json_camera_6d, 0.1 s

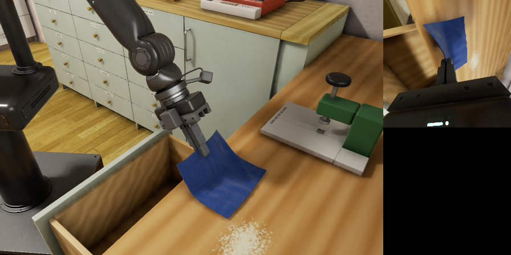R 22 49 626, 44 86 24, 67 -14 -73, 2. Camera 1237, 0 -80 -61
{"arm": {"position": [0.022, 0.049, 0.626], "rotation": [0.596, -0.484, 0.641, 0.670, -0.141, -0.729], "gripper": 0.002}}

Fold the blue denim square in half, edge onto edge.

{"arm": {"position": [0.034, 0.047, 0.613], "rotation": [0.595, -0.482, 0.643, 0.736, 0.005, -0.677], "gripper": 0.000}}
